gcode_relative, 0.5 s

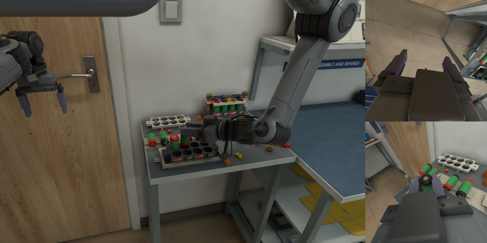R 284 -294 111, 72 64 -28, 66 -75 0, 31. L 418 146 174, 0 0 -100, 0 -100 0, 94. Base. Camera -325 -77 507, 83 -27 -49, -30 -95 2

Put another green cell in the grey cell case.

T1 G91 G1 X-0.3 Y0.0 Z-13.6 A0.0 B0.0 C0.0 S0.1
